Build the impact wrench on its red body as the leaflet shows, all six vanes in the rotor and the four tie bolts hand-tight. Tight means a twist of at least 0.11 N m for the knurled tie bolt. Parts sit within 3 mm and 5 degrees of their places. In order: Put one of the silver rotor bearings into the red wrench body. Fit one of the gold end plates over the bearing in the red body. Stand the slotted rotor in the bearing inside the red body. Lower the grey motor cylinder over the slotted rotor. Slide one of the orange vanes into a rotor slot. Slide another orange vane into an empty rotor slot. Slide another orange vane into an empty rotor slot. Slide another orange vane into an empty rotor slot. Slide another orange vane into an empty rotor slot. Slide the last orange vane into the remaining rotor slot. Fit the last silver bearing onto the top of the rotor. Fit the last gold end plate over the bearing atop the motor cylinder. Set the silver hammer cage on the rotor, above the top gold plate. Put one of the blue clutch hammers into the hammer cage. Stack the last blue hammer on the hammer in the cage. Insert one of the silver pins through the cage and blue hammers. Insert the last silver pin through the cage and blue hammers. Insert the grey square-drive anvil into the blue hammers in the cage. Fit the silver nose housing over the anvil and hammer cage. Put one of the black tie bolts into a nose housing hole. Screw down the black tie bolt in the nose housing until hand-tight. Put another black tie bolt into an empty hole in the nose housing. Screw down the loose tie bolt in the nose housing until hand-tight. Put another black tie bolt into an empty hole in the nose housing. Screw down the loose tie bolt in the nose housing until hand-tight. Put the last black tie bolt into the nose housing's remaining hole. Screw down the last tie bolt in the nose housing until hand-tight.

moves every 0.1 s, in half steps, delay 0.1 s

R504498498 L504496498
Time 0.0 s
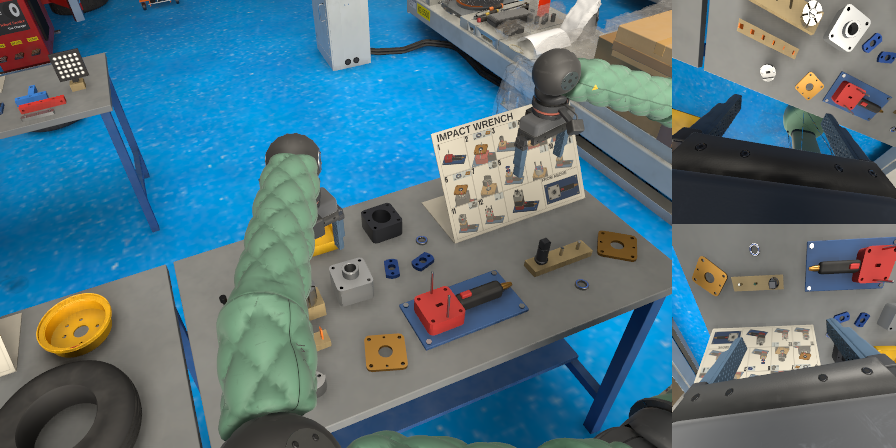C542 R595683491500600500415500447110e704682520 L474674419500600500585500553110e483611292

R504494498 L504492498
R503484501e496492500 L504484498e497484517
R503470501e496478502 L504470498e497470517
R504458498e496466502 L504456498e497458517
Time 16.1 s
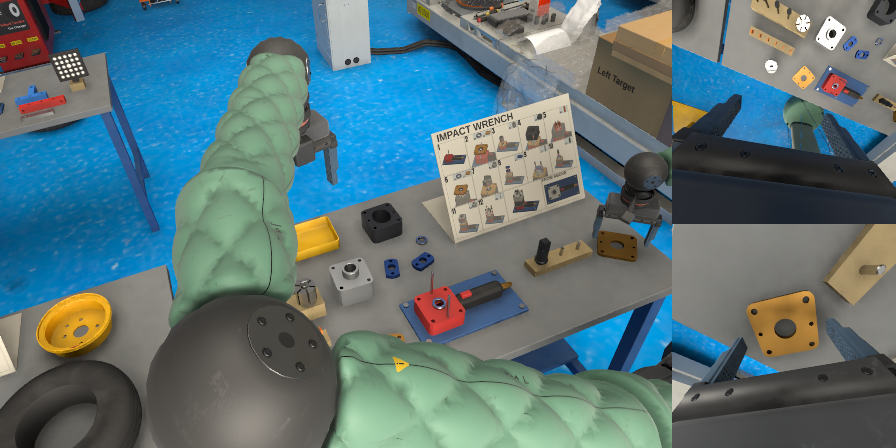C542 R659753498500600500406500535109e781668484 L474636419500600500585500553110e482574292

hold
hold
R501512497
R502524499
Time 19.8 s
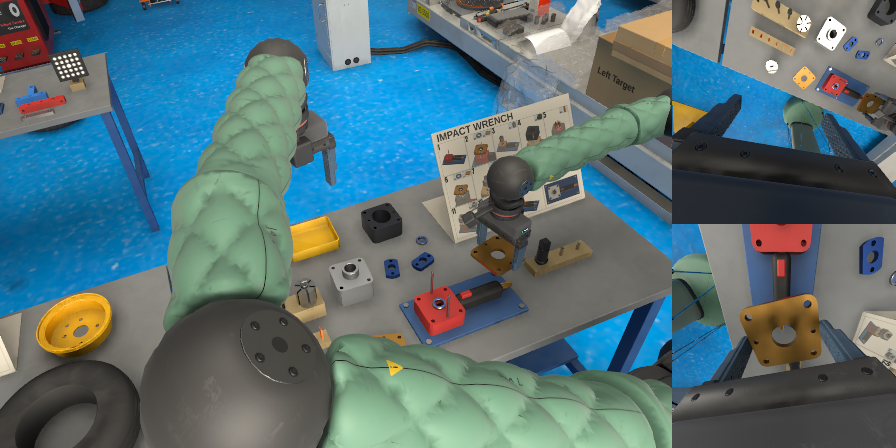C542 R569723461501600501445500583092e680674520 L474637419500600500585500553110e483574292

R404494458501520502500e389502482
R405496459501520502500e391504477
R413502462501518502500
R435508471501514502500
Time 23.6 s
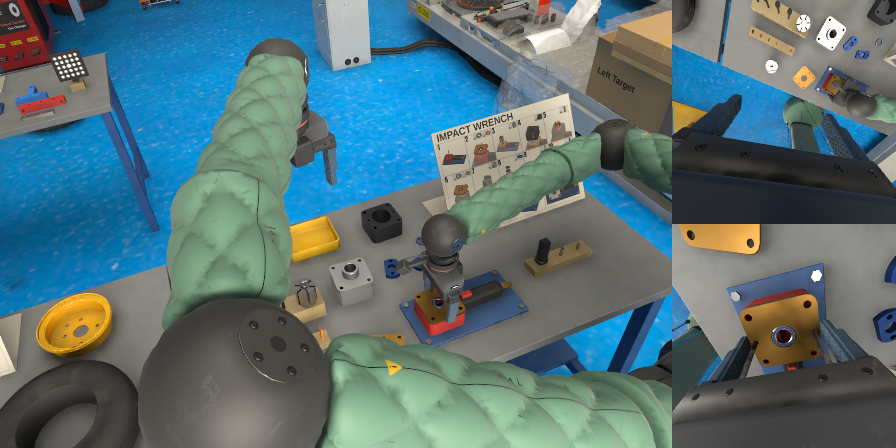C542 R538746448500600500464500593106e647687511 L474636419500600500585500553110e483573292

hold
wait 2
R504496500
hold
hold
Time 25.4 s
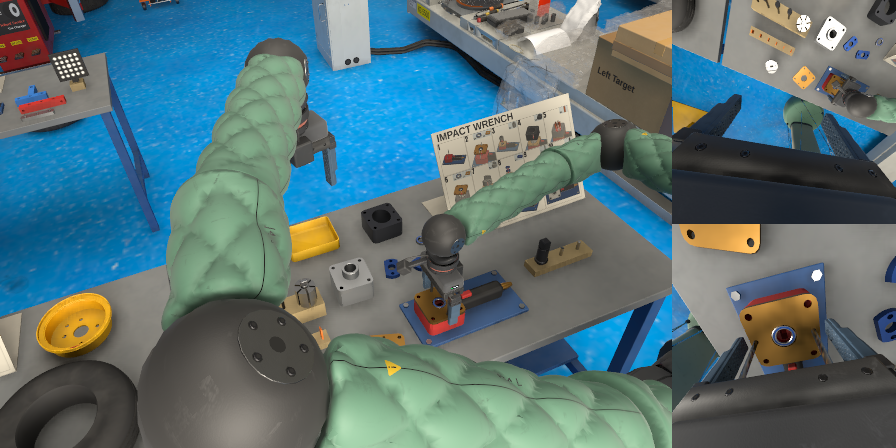C542 R538746448500600500464500593107e647687511 L474636419500600500585500553110e483573292

L496494491
L491494486504498500500e497504499
L489494486504498500500
L488494484504500500500
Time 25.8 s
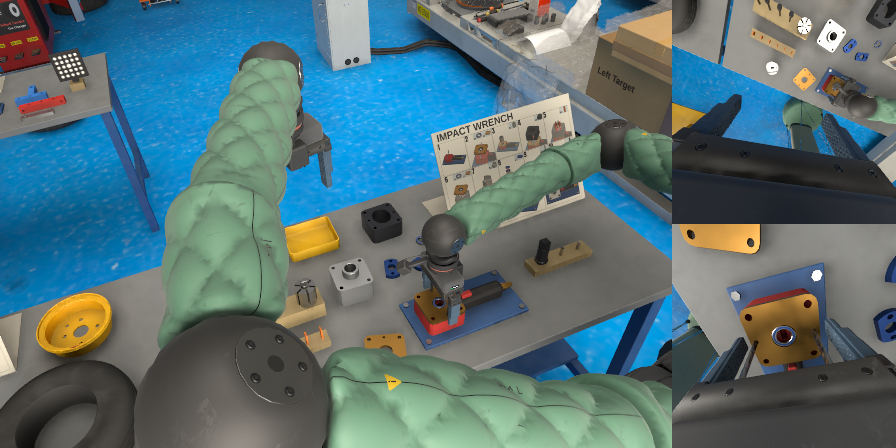C542 R538746448500600500464500593107e647687511 L472636417500600502584499554110e483574289

L486494480504500500500e493514490
L482494477507498501500e497512484
L480494476509498500500e494516478
L479496475509498500500e492520479
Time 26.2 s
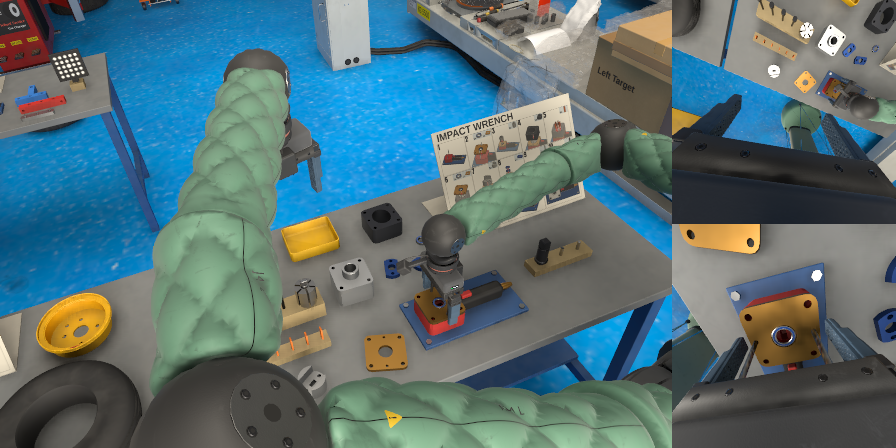C542 R538746448500600500464500593107e647687511 L468636413500600507584496554110e483577283

L478496473509498500500e493524477
L477498471509498500500e492526475
L475498472512500501500e491528473
L474500470512500501500e492532470
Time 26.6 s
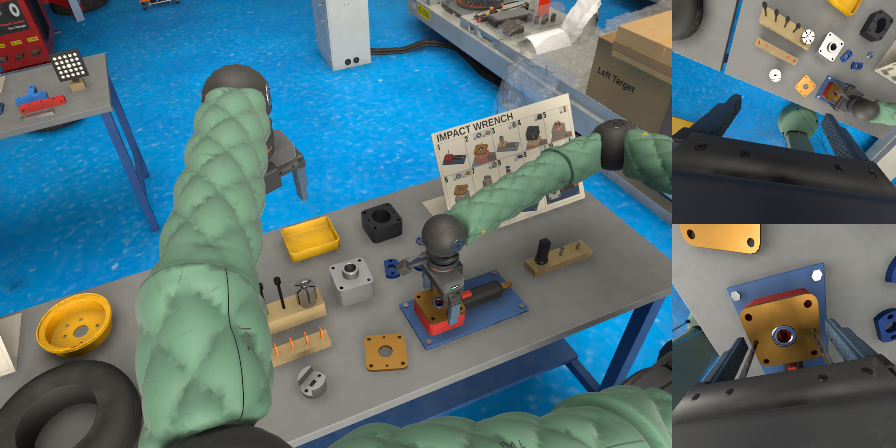C542 R538746448500600500464500593107e647687511 L462636407500599514583492555110e482582275

L474502470512500501500e491536469
L474504470513500498500e490540469
L477506471513500498500e490540469
L478510473513500500500e490546469
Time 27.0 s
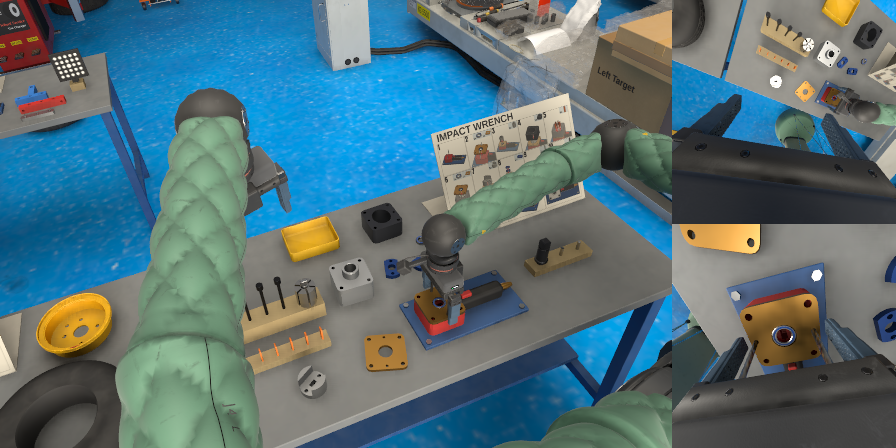C542 R538746448500600500464500593107e647687511 L456637401501597523583486554110e481591266

L479510475513502500500e489550472
L481512478513502500500e488552475
L482514482515502499500e487554477
L484518485515504499500e485558478
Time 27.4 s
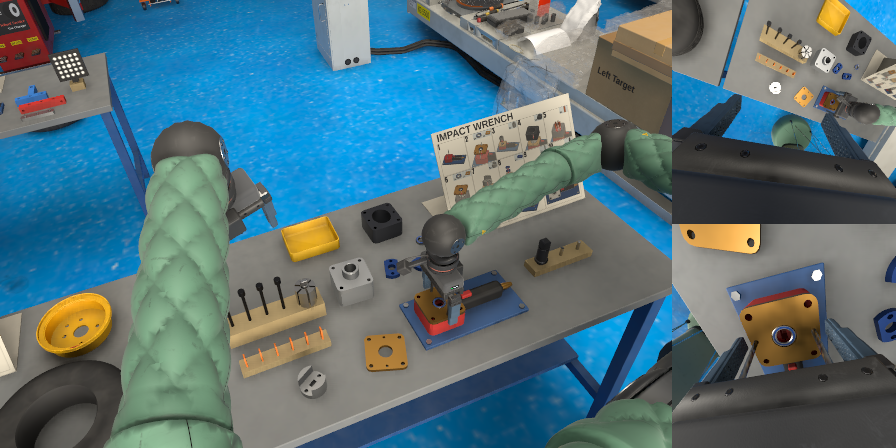C542 R538746448500600500464500593107e648688511 L451640396502594533584481551110e480602257

L483520488516506501500e484562481
L486522494516506501500
L489524496515506499500
L490526498513508500500
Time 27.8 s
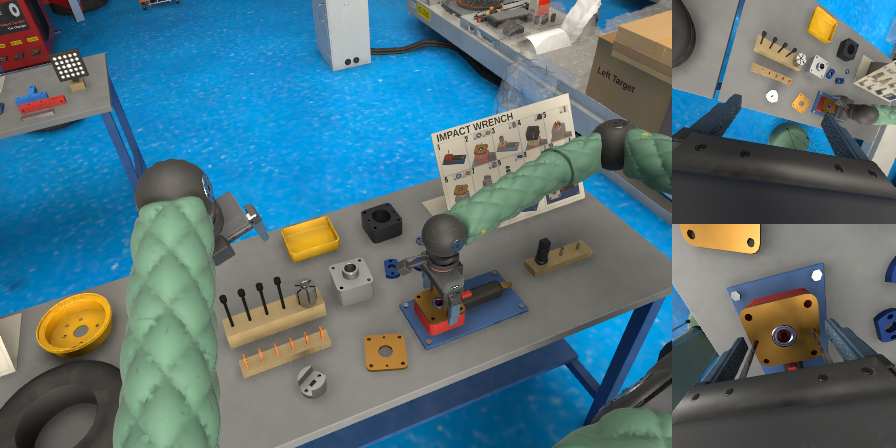C542 R538746448500600500464500593107e648687511 L447645395503590544586475545110e478616251

L489528501512508501500
L488532503509510500500e476572510
L489536505507512501500e472582516
L488544508505512502500e469588524
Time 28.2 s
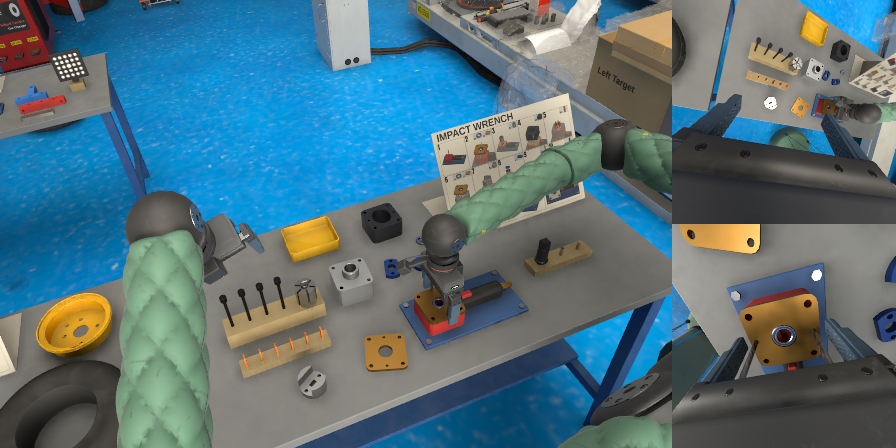C542 R538746448500600500464500593107e648687511 L444652396507586551588471537110e475630249

L488546508502514504500e468588531
L490550511499516503500e463598542
L491550518496518502500
L494550525495520503500
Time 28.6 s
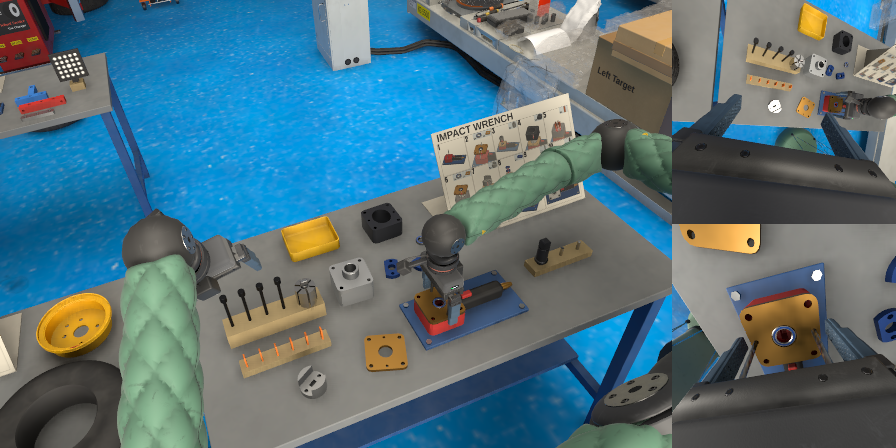C542 R538746448500600500464500593107e648687511 L440663398511586550592472527110e470644252

L496552529494520505500e463590562
L502548532494522505500e468574562
L507542537494522505500e470568570
L509538542494524505500e468570582
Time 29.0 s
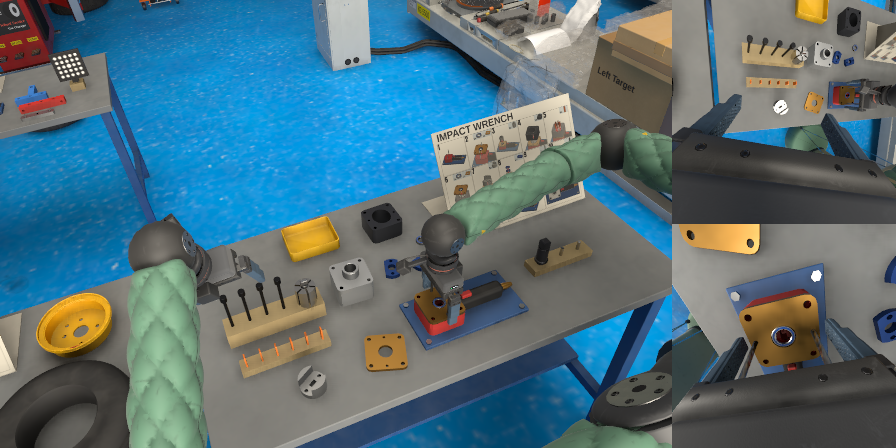C542 R538746448500600500464500593107e648687511 L439674404516588545596475513110e464659262

L512536548492524506500e470560585
L513532549493524508500e474552584
L517528554493526508500e476542583
L521522552493526508500e477534586
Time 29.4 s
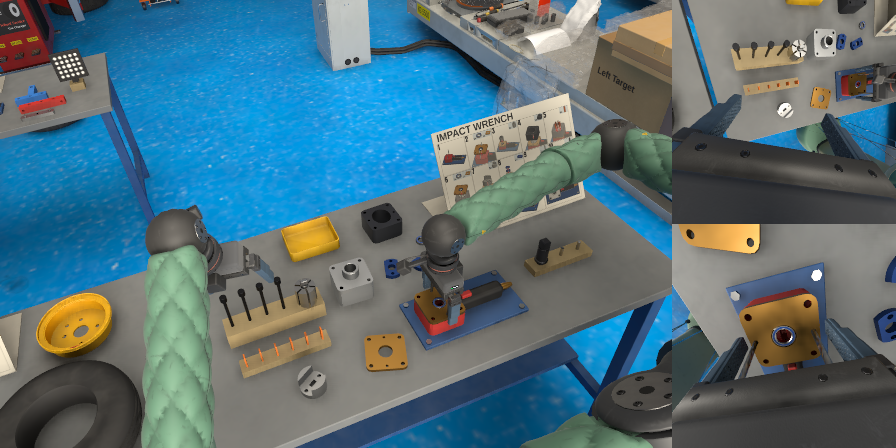C542 R538746448500600500464500593107e648687511 L441682415520591536598480497110e459670276

L522516554491524509500e479528590
L523512553492524511500e482524587
L526508554492524511500e484514586
L525504552492524511500e486514587
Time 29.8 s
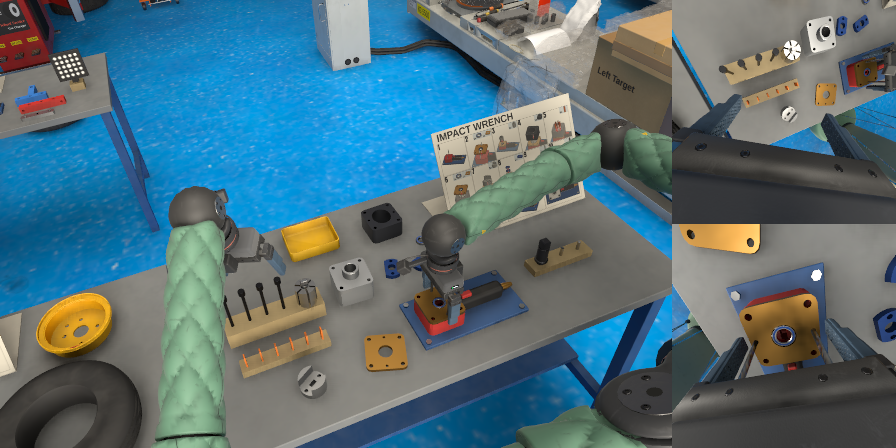C542 R538746448500600500464500593107e648687511 L445686427520594527597486480110e455675292

L524498550492524511500e488508586
L523498549492522511500e490500580
L524494546492520511500e493500577
L526490545492520511500e494498576
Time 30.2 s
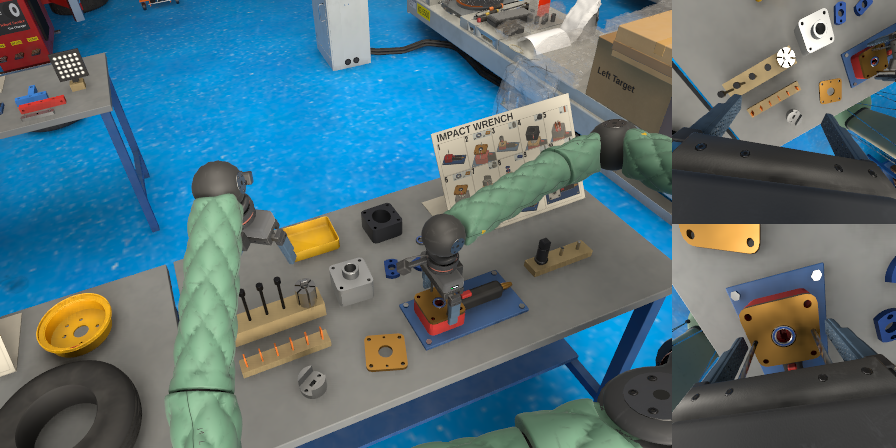C542 R538746448500600500464500593107e647687511 L449687438517597518593491464110e452675307

L524488541492518511500e496496575
L523488538492518511500e497490568
L523488538494518510500e498488565
L521484534494514510500e499486558
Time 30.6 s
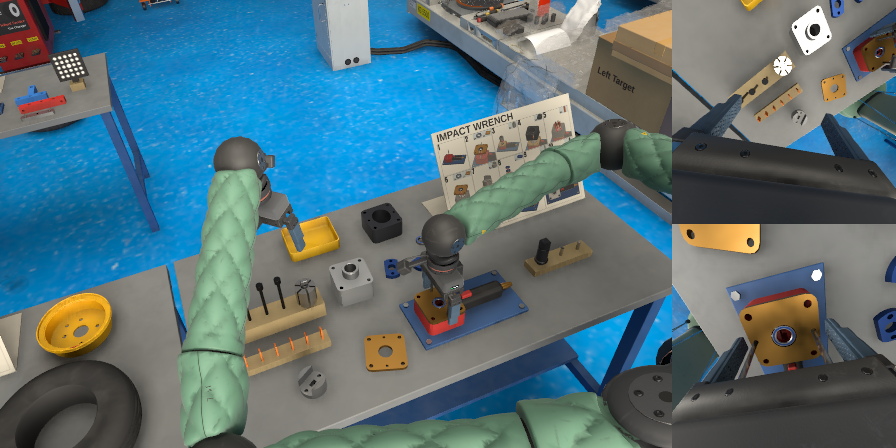C542 R538746448500600500464500593107e647687511 L454686446511599510588495452110e451673320

L518484529494512510500e501490557
L519484526494512510500e502492550
L518486524495512507500e503494547
L517486521495510507500e503492543
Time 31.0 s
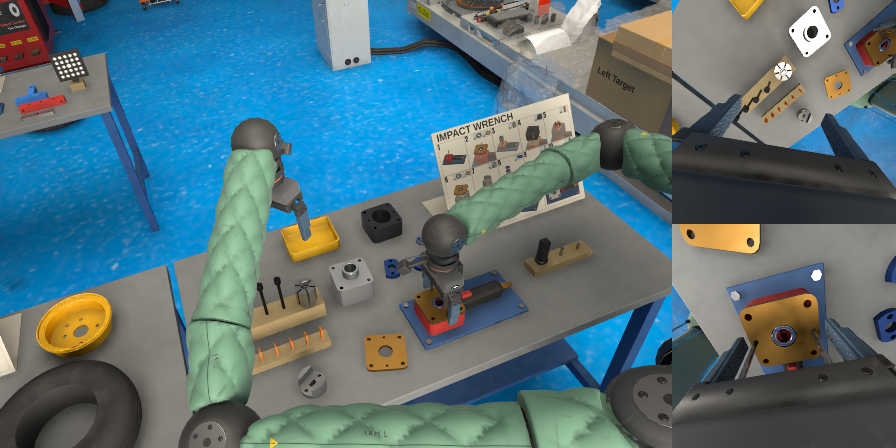C542 R538746448500600500464500593107e647687511 L457683453505600504583498444110e451669330

L512488516496508506500e503492539
L511486514496508506500e503492534
L511488513497506504500e503496530
L509490509497504504500e503500525
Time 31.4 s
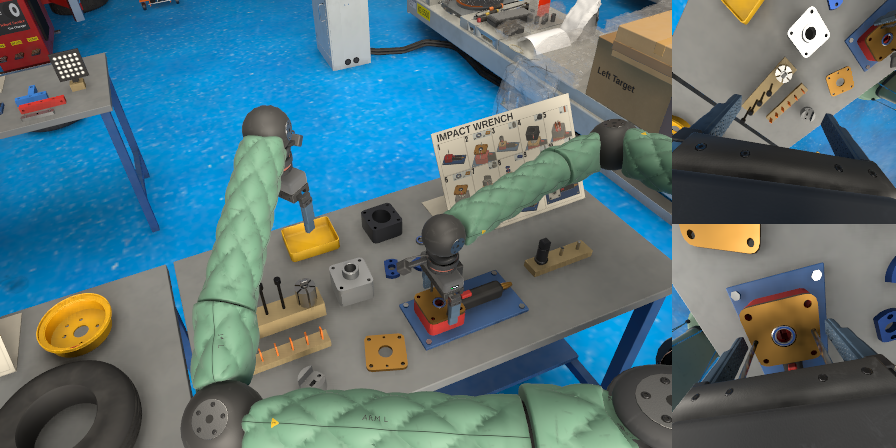C542 R538746448500600500464500593107e647687511 L459681457502600501579499439110e451667336

L507492505e502500519
L506494504499502503500
hold
hold
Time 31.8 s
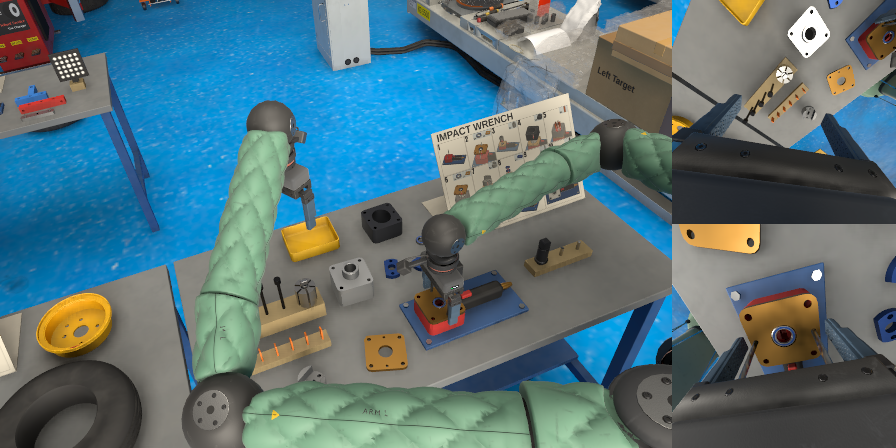C542 R538746448500600500464500593107e647687511 L460681458500600500578500438110e452665338

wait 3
L505494497
L508492498
hold
hold
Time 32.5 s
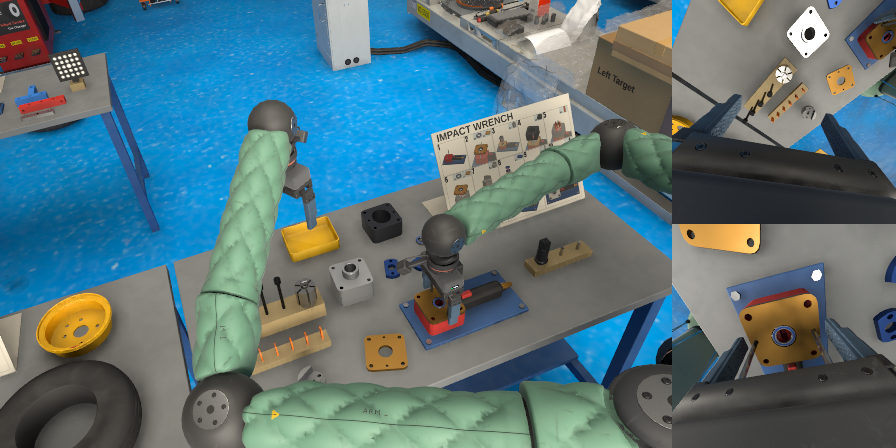C542 R538746448500600500464500593107e647687511 L461680458500600500578500438110e452665338

hold
R502470499 L504478498e500482509
R502440499 L504466498500500500496e499464507
R502418499 L504484498e499466503
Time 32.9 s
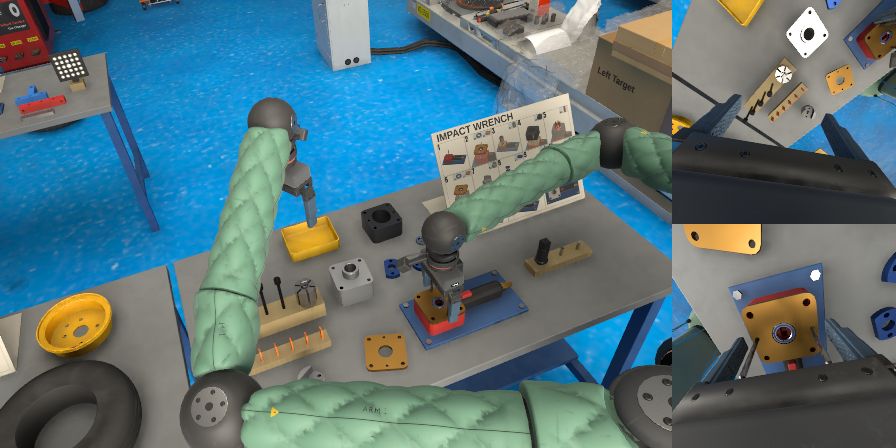C542 R538742448500600500464500593107e647686511 L461678458500600500578500438110e452663338

R506412499500500500497 L504520498500500500488e499480498
R512426503500500500497 L502558499e499506494
R522448509 L502582499500500500492e501532497
R550464525 L502598499e501542497
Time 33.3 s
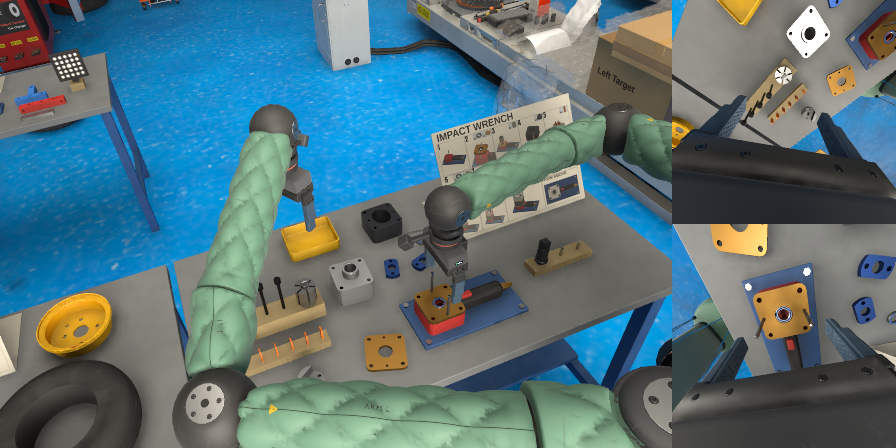C542 R540727448500600500464500593104e647678513 L461685458500600500578500438090e451658336

R576474537500500500481 L503600501502500499491e502542495
R595488545 L504598500e503542501
R603490548500500500489 L506596499501500502492
R606498549 L504600498
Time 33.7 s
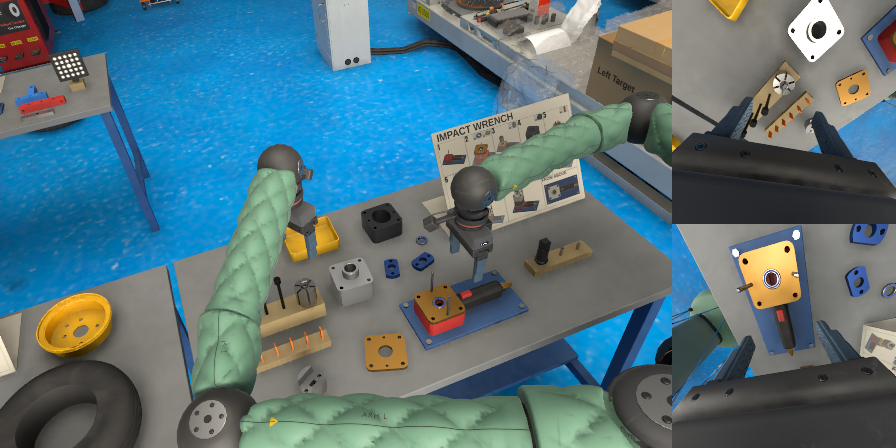C542 R555722457500600500464500593075e662675518 L461707458500600500578500438073e451666333

R604502550500500500489 L501596497500500500495
R602506551 L499580498
R605506552499500498489e623496501 L502564499
R604506550e620492495 L504532500
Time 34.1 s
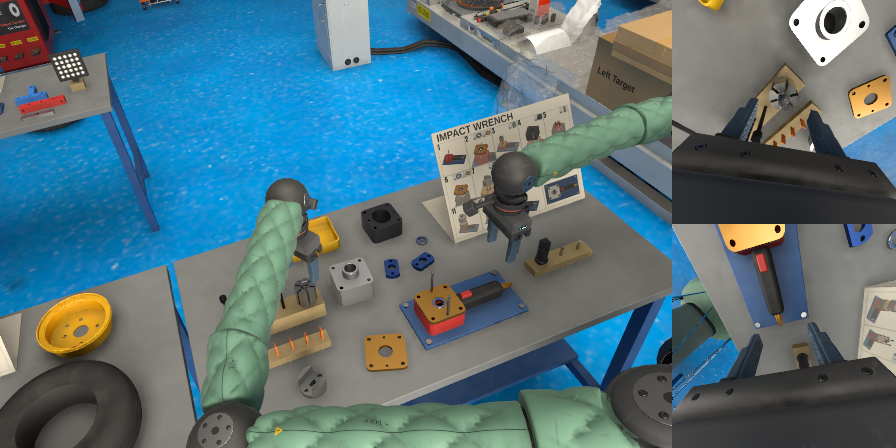C542 R577723467499600500464500593053e688675520 L461726458500600500578499438068e452674331

R603508548500500500490
R604510550
R606510549500500500489 L502496499
R604510550
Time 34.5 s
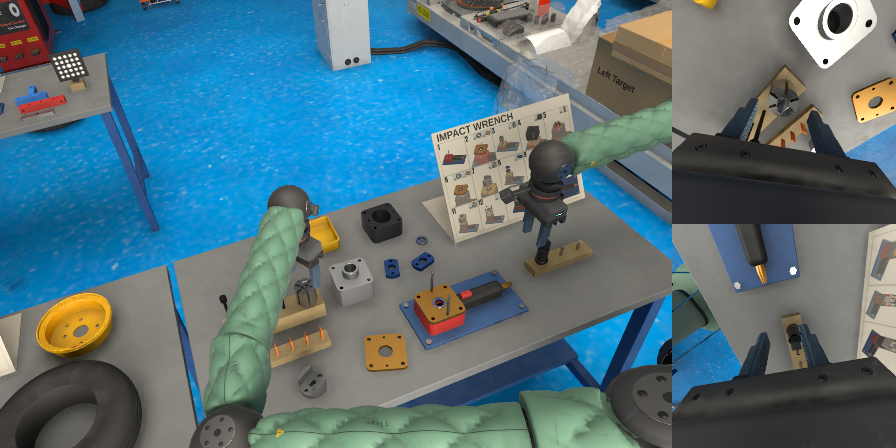C542 R599725478499600500464500593032e715673518 L461729458500600500578500438068e452676331

R596512547499502498493e606494467
R584510541e591492467
R563506530502500499500e566492475
R537502518
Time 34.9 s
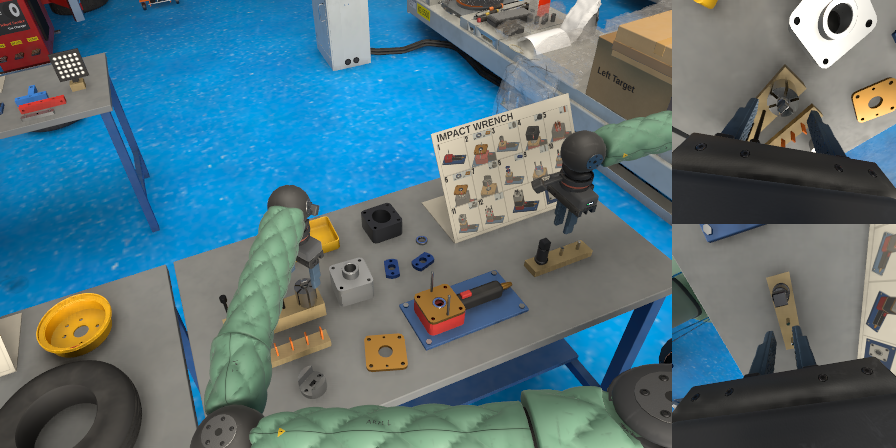C542 R617728487500600500464500593024e740671510 L461729458500600500578500438068e452676331

hold
hold
hold
hold
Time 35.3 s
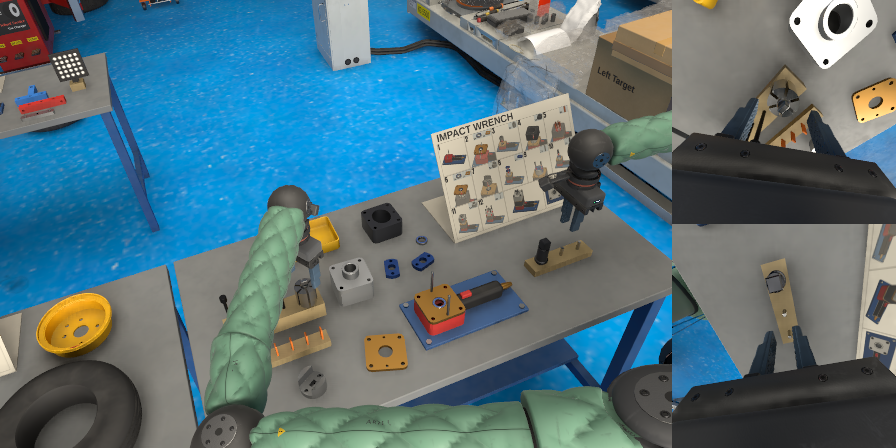C542 R620728489500600500464500593024e745671508 L461729458500600500578500438068e452676331

hold
L501496497
L501496497
R502498499 L501496497
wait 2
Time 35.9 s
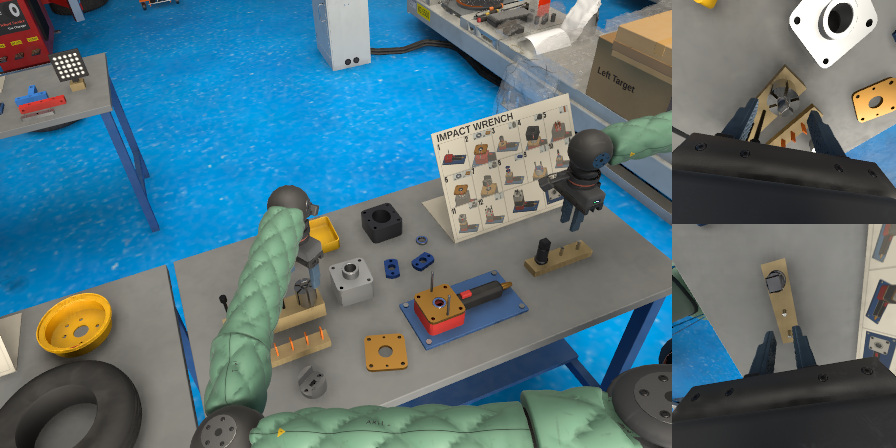C542 R620728489500600500464500593024e745671508 L461729458500600500578500438068e452676331

hold
L501514497
L499534498
L499544498e503514512
L502542499
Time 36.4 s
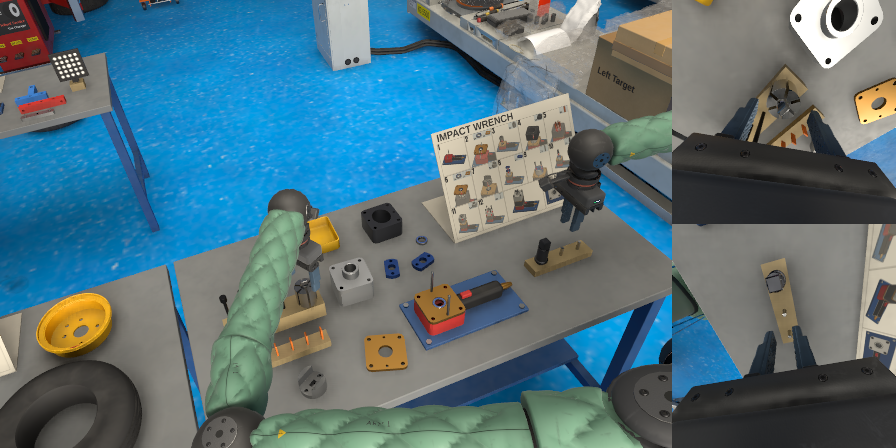C542 R620728489500600500464500593024e745671508 L460732457500600500578500438068e452677331

L502530499
L504520498
L502508499
hold
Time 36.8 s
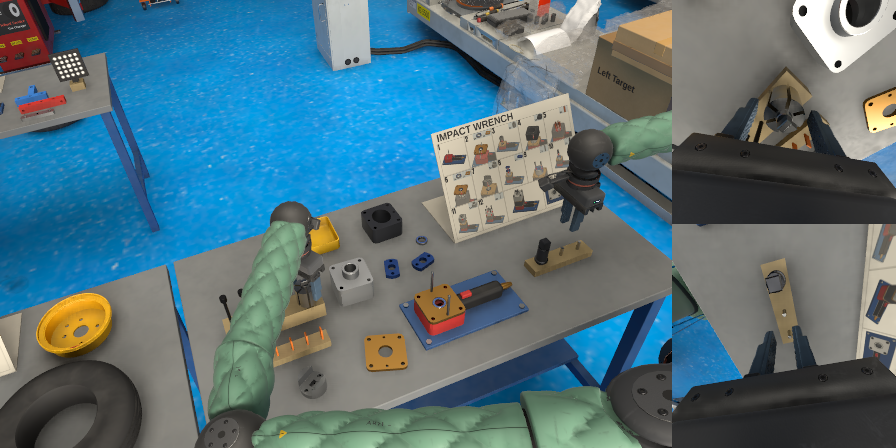C542 R620728489500600500464500593024e745670508 L460740458500600500578500438068e453679331

hold
L504496498501500502470
hold
hold
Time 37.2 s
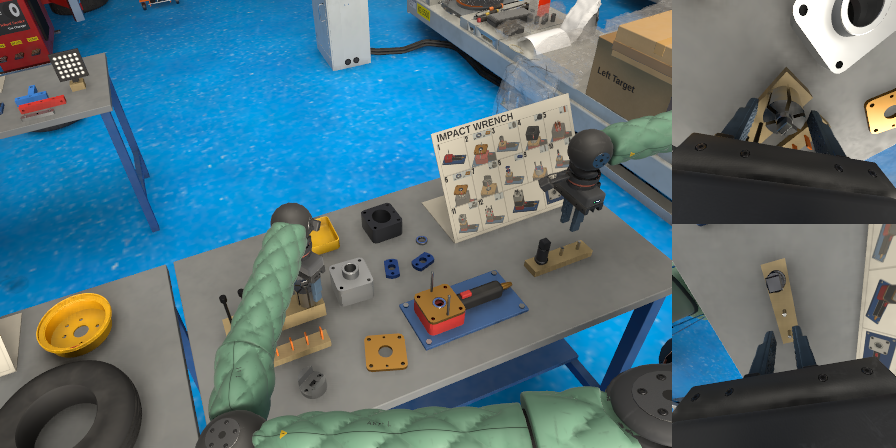C542 R620728489500600500464500593024e745670508 L460740458500600500578500438068e453679331

hold
hold
hold
L501492497
L501472497
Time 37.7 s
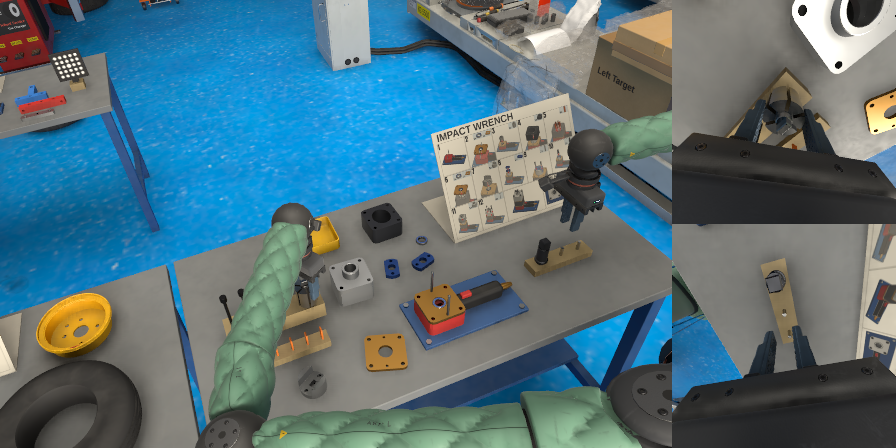C542 R620728489500600500464500593024e745670508 L461740458500600500578500438049e453679331

L502448499
L506438499
L516440497
L543446493
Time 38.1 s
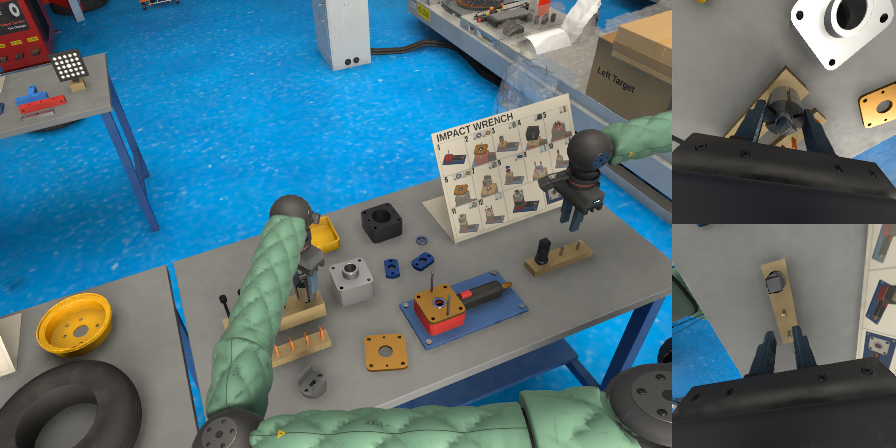C542 R620728489500600500464500593024e745670508 L461734457500600500578500438049e452677331

L569452491
L592456489e500492518
L605456487e501490524
L607460486e501496526
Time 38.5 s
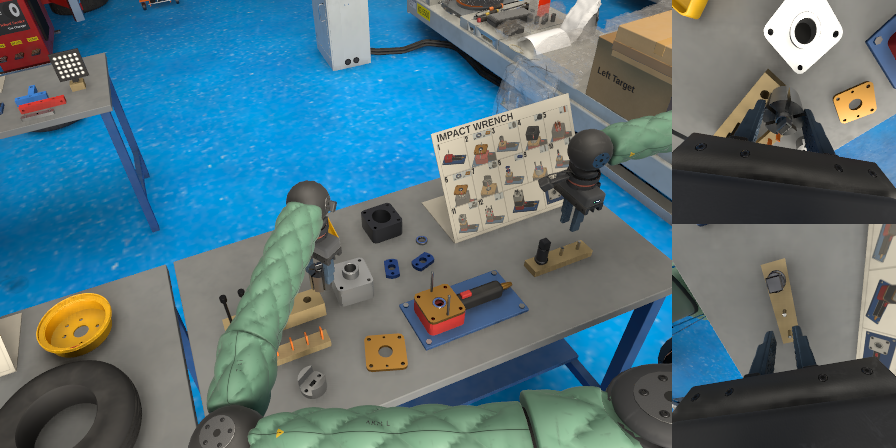C542 R620728489500600500464500593024e745670508 L474724456499600500578501438049e452674331

L608464485e503504530
L608466485e503504534
L611466486e504502540
L611468486e505500547
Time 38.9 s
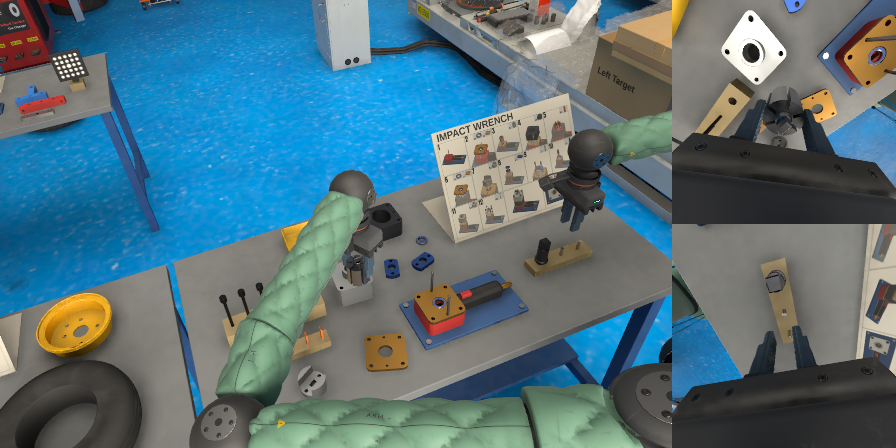C542 R620728489500600500464500593024e745670508 L496718453499600500578501438049e452673335

L611470486e506504550
L611472486e507502556
L613474485e509504560
L604484485e511508559
